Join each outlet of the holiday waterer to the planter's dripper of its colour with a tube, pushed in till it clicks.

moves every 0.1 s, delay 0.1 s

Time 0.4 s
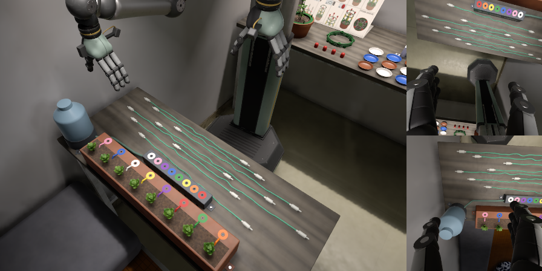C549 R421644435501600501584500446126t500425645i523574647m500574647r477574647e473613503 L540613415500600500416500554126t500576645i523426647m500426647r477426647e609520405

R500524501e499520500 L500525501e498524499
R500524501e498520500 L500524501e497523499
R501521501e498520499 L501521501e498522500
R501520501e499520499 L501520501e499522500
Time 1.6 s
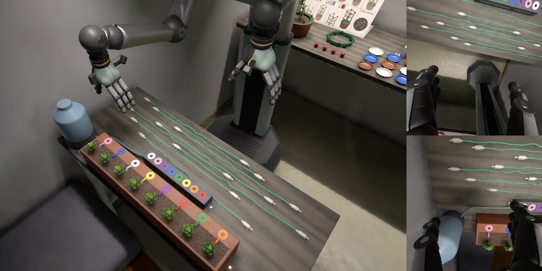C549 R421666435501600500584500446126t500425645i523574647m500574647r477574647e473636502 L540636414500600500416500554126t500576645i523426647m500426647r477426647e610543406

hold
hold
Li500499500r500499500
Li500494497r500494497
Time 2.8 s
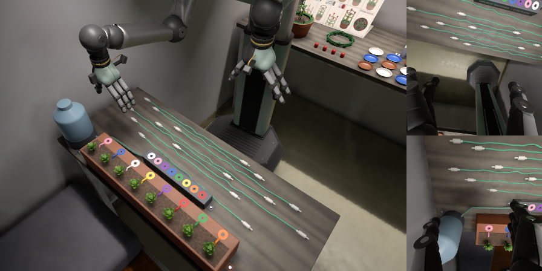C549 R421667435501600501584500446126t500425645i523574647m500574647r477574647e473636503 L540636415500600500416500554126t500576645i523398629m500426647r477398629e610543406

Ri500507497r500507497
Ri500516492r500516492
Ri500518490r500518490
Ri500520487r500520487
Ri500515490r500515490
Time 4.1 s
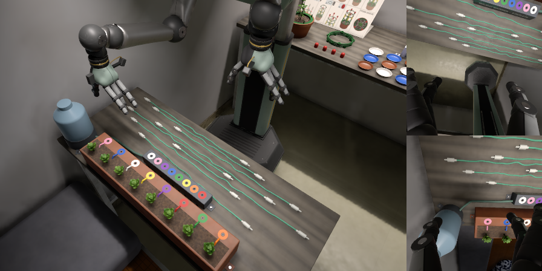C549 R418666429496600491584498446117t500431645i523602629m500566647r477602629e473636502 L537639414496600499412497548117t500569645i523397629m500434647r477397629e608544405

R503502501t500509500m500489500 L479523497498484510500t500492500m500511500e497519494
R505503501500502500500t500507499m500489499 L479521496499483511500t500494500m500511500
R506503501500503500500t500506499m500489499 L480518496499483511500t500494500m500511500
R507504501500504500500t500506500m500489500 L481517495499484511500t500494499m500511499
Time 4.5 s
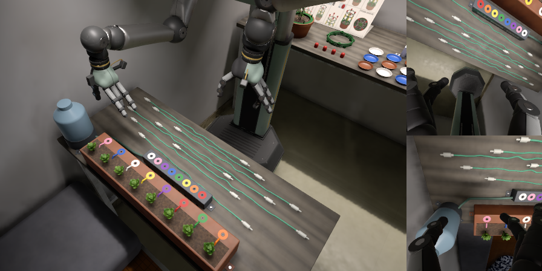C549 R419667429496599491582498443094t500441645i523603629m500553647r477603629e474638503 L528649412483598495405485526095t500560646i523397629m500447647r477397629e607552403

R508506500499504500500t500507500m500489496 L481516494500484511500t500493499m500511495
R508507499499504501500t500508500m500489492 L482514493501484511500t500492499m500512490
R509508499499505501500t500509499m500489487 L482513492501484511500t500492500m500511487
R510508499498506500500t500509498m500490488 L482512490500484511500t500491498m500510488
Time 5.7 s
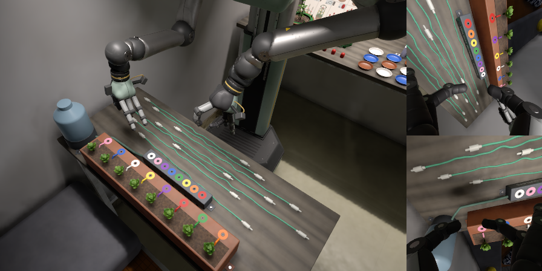C549 R431679426490598484566495425031t500470628i523603629m500519631r477603629e481646511 L501664394447580471430440462030t500529629i523397629m500481631r477397629e607575400

R510510503497506500500t500507501 L478505485500485513500t500493501
R509508503497506500500t500506500 L477503486501486513500t500494500m500501500
R508508504497507500500 L477502487501486514500t500495500
R508508506497507499500t500504500 L479502487501486514500t500495500
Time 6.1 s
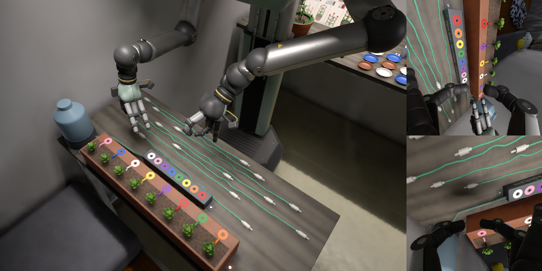C549 R435683426488597480558491419022t500477629i523603629m500517630r477603629e484649516 L491665387440569459453429448022t500523629i523397629m500483631r477397629e603584401

R509508507498507499500t500504500 L480501489501486513500t500500499m500501499
R509508507498507499500t500502499i500499501m500495498r500499501 L482500490502486512500t500496497i500503502m500509496r500503502
R508507509498507498500t500500499i500501500m500499500r500501500 L484500492503485512500t500499500i500500499m500501500r500500499
R507506510499506498500t500500499 L488500492504485512500t500497499i500501500m500503499r500501500e486513504
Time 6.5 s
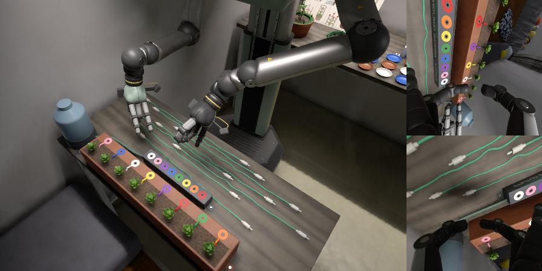C549 R439687429487597479549487414017t500480629i523602629m500515630r477602629e487651520 L483666381438559448480424439015t500520628i523399630m500487629r477399630e598592403

R506506511499507498500t500502500m500502501 L491499493504485511500t500499501i500498498m500496502r500498498
R506506512499507498500 L494499494505484510500i500499500r500499500
R505505512499507498500 L498499495506484509500i500499500r500500501
R505503513499507498500t500501500 L502499494506484509500r500499500
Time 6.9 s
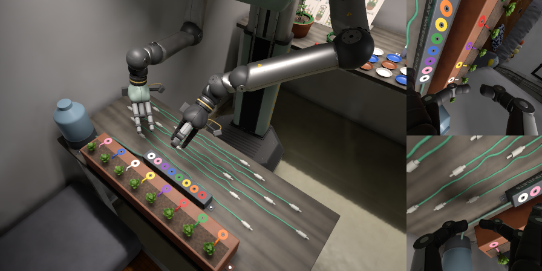C549 R441689433488597479540485410017t500481629i523602630m500516630r477602630e489653524 L480666378442553439504426432016t500519629i523398629m500485630r477398629e594596404

R504503514500507498500 L505498494506484509500m500499500
R503502515500507498500 L508498494507484508500
R501501515500507499500 L511497494507484507500
R500500516500507499500 L514496493507483508500
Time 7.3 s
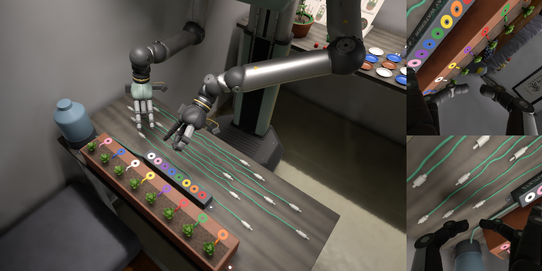C549 R442691438489597479530483406017t500482629i523602630m500516630r477602630e491655528 L481666375451553431530436430017t500519629i523398629m500484630r477398629e594603407

R499499516500507499500 L516495493507484508500
R498497515500507499500 L518495493508484508500
R497497515500507499500 L520494493508484508500
R496497516499507499500 L523493493507484508500
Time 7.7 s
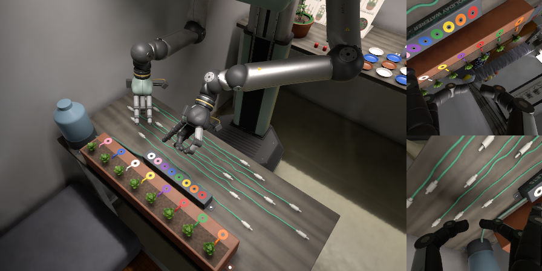C549 R442690446488597480518483403017t500482629i523602630m500516630r477602630e492656534 L490664371463556426557451434017t500519629i523398629m500484630r477398630e599613410

R496497516499508499500 L525492493507484508500
R497497515499507499500 L526492494507484508500
R497497514499507499500 L528491494506484509500
R497498514499507499500 L529491494506484509500
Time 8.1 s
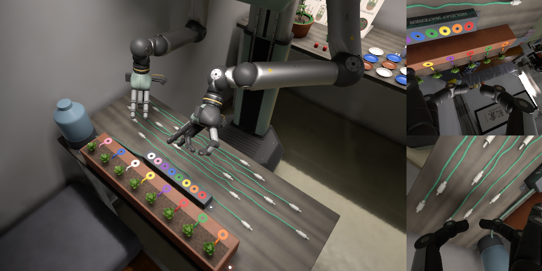C549 R440689452487597480507481402017t500482629i523602630m500516630r477602630e493657538 L501661368474560425577466446017t500519629i523398629m500484630r477398630e606622416

R497498514498507500500 L530492495506484509500
R497500514498507499500 L531493496506484509500
R498501513498507499500 L531493498505484509500
R499502513499507499500 L530495500505484510500
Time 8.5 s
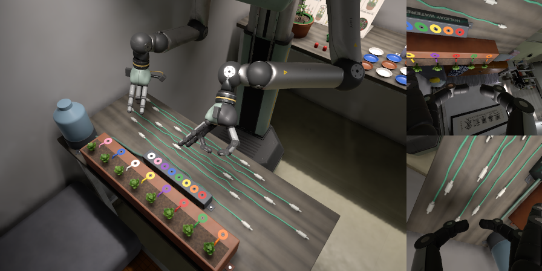C549 R438689458486597479496479402017t500482629i523602630m500516630r477602630e495658542 L514658366483564425591482463017t500519629i523398629m500484630r477398630e612631424

R500503514499507498500 L529497502505484510500
R500503514498507498500 L529500504506484510500
R501504513498507498500 L527502507506485510500
R501505514499507498500 L526505509506485510500
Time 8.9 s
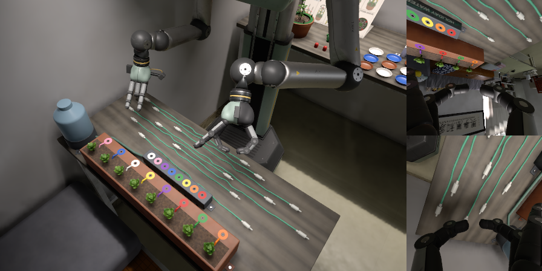C549 R438691463487597478485476404017t500482629i523602630m500516630r477602630e499659545 L527658367490569428599499485017t500519629i523398629m500484630r477398630e617639433

R501506515499507499500 L523508512507485510500
R501506515499507499500 L521512514508485510500
R502506515499507498500 L518514517508486510500
R502506516499507498500 L516517519508486510500
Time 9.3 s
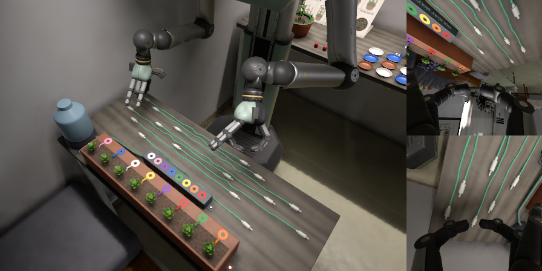C549 R438694469487597478475475406017t500482629i523602630m500516630r477602630e503659549 L536663372494575435599515508017t500519629i523398629m500484630r477398630e620646444

R502506516499507498500 L514520522509486510500
R502506516500507498500 L511522524510486510500
R502506516500507498500 L509523526510487509500
R502507517500507498500 L507525528510487509500
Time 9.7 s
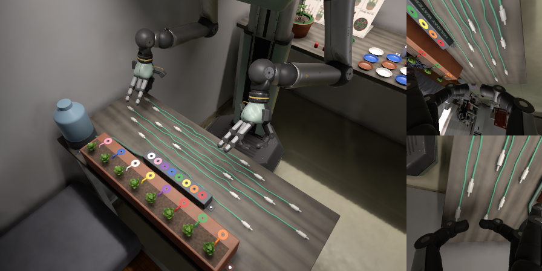C549 R439696476487597479464476410017t500482629i523602630m500516630r477602630e507659552 L542672382494583445591527531017t500519629i523398629m500484630r477398630e621652456

R502506516500507499500 L506526530511487509500
R502506516500506499500 L505527531512487508500
R502505514500505499500 L504527533512487508500
R502504512500505499500 L503527535512487508500
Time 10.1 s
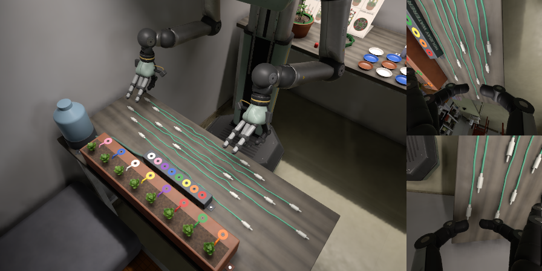C549 R440699483488597480455476414017t500482629i523602630m500516630r477602630e511659555 L544684395493590458579531553017t500519629i523398629m500484630r477398630e619656471

R502503510500504499500 L503526535511486507500
R501503509500504499500 L502525535511486506500
R501502507500503499500 L502525536512487506500
R501501506500502500500 L502522532511488505500
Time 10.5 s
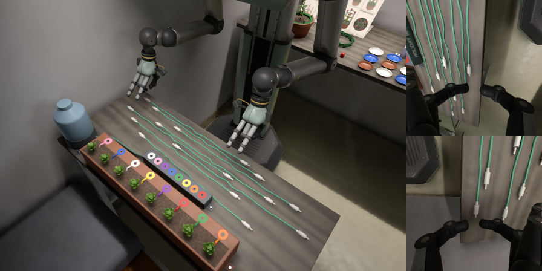C549 R440701487488597481449477417017t500482629i523602630m500516630r477602630e513659556 L545695411490596472563528573017t500519629i523398629m500484630r477398630e618658486

R501501504500501500500 L502516524507491504500
L502509515504495502500
R501499501 L501503507502498501500
hold
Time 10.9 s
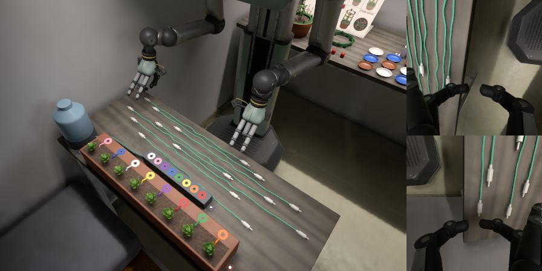C549 R441702488488597481448477418017t500482629i523602630m500516630r477602630e514659557 L545701420488597480553523581017t500519629i523398629m500484630r477398630e617658493

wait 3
L501499501
R501499501
L501499501
hold
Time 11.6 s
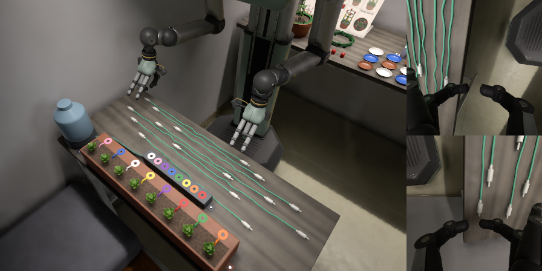C549 R441701488488597481448477418017t500482629i523602630m500516630r477602630e514659557 L545701420487597481553523582017t500519629i523398629m500484630r477398630e617658494

hold
hold
B504505496
B514514486
B525525475
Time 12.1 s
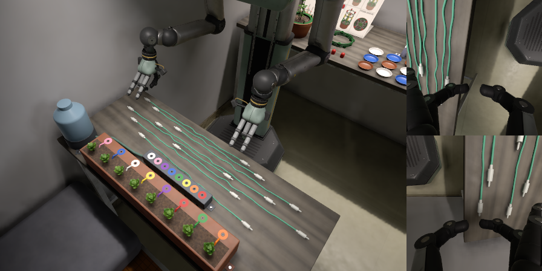C549 R441701488488597481447477419017t500482629i523602630m500516630r477602630e515659555 L544701419487597480554523581017t500519629i523398629m500484630r477398630e617658490

B532533468
B532533469
B526527475
B515516485
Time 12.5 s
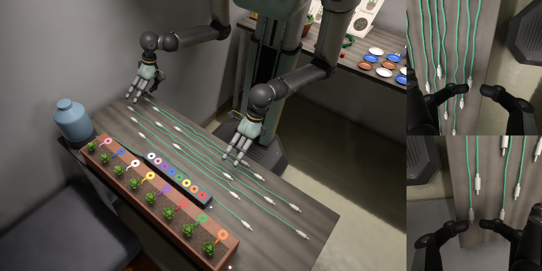C549 R441701480486597483440478423017t500482629i523602630m500516630r477602630e520659544 L539702402486597482560523576017t500519629i523398629m500484630r477398630e616658472

hold
hold
hold
hold
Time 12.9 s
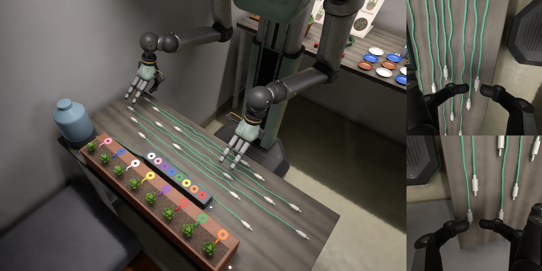C549 R441701480486597482439477424017t500482629i523602630m500516630r477602630e522659539 L537701401485597482562523575017t500519629i523398629m500484630r477398630e617658465

hold
hold
hold
hold
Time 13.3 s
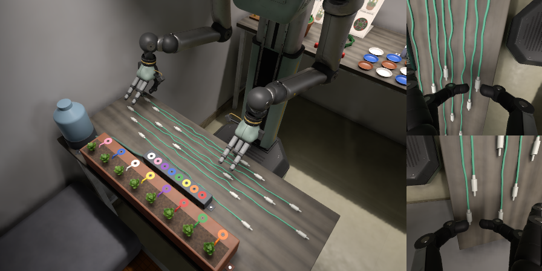C549 R441701479486597483439478424017t500482629i523602630m500516630r477602630e521659540 L537702400485597482562523575017t500519629i523398629m500484630r477398630e616658465

hold
hold
R501520499504501497500 L501520498504501496500
R502538498508501494500 L501538496508502494500
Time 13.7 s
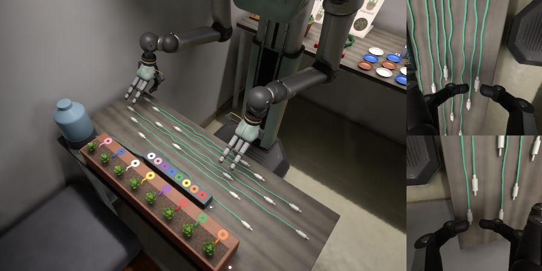C549 R441704479487598485438480424017t500482629i523602630m500516630r477602630e520659540 L537705400487598484563520575017t500519629i523398629m500484630r477398630e614658465

R501535499506501495500 L499534497506502495500
R500519501 L499518500
R502506501 L502507501
R503503501500500500500
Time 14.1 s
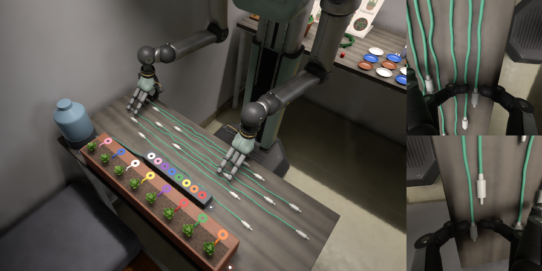C549 R441714479491599490437487424015t500484627i523602630m500516630r477602630e518659538 L537714399491599490565514575016t500517627i523398629m500483630r477398630e610659465

Rt500498502 Lt500501502
Rt500497503 Lm500501501
Rt500499503i500501499m500498500r500501499 Lt500500502
Rt500502502m500495500 Lt500497502m500504501
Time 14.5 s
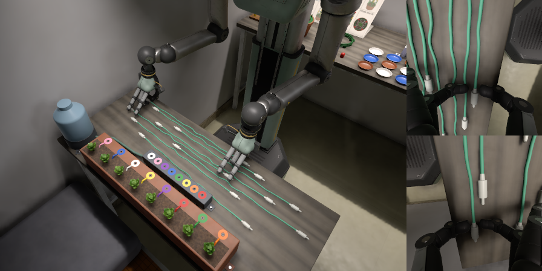C549 R441714479492599490437488424014t500484627i523602630m500516631r477602630e517659538 L537714399491599490565513575016t500517627i523398629m500483630r477398630e610659464

Rt500503502
Rm500495500 Lt500497501m500500501
Rt500502502m500495500 Lt500497501m500499500
Rt500502502m500495500 Lm500499500
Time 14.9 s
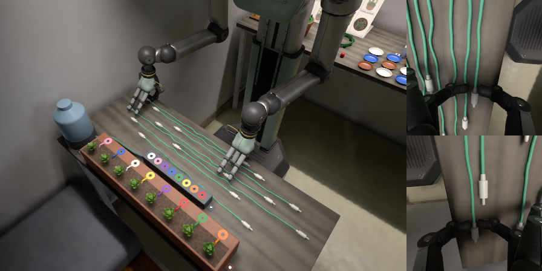C549 R442714479492599491437488424006t500487627i523601630m500511631r477601630e517659538 L537714399491599489565514575013t500514628i523398629m500483630r477398630e610659464

Rt500497502m500499500 Lt500498501
Rt500504498i500499500m500488492r500499500 Lt500498501
Rt500512492i500497503m500478482r500497503 Lt500498501m500500501
Rt500518488i500494505m500471474r500494505 Lt500498501
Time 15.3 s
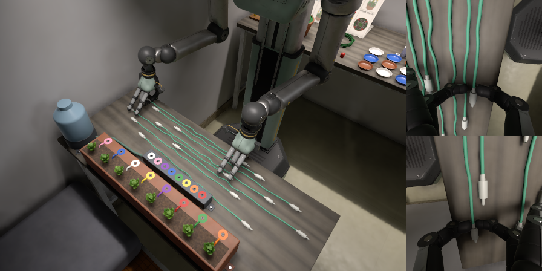C549 R442714479492599490437487424002t500488626i523600632m500508630r477600632e517659538 L537714399491599490565514575011t500511628i523398629m500482630r477398630e610659465

Ri500494505m500473476r500494505 Lt500498501
Rt500517490i500493505m500473478r500493505 Lt500498501m500499501
Rt500517490i500494504r500493505 Lt500498501
Rt500516490m500475480 Lt500498501
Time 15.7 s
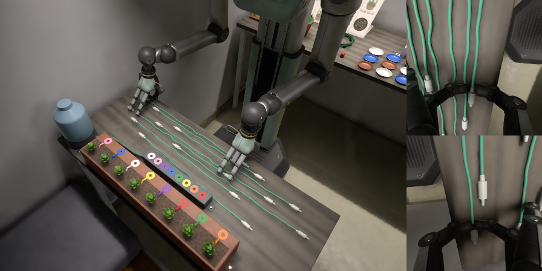C549 R442714479491599490437487424000t500489626i523591638m500506628r477595636e518659538 L537714399491599490565514575008t500509628i523398629m500482629r477398630e610659465

Rt500515492i500496503m500477483r500494504 Lt500498501
Rt500513493i500496502m500480486 Lt500498501
Rt500510495i500498501m500483489 Lt500498501
Rt500508497i500502499m500486492r500498501 Lt500498501
